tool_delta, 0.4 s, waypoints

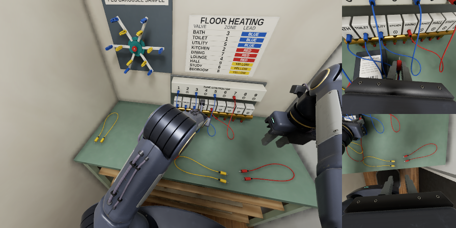R 321 347 238, 3 99 15, 98 0 -19, 32. L 180 565 545, 29 71 64, 91 0 -41, 12. Base. Camera 710, 0 69 73, 100 0 0

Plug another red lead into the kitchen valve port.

R501500500 L554499552520501481488 B500500500
